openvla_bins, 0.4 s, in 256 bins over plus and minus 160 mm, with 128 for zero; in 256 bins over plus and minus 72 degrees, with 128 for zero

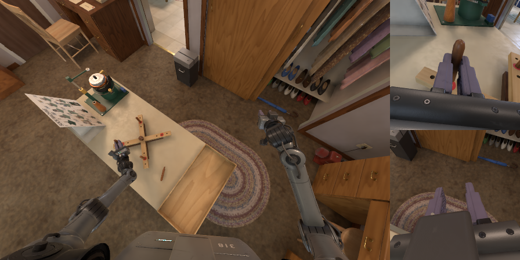R 349 -82 653, 20 -51 84, 98 8 -19, 34. L -544 91 923, -54 -66 53, 83 -52 20, 14. Base. Camera 1012, 0 -36 -93

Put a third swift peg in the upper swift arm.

128 128 128 128 128 128 93 127 128 132 128 127 129 1 128 128 128
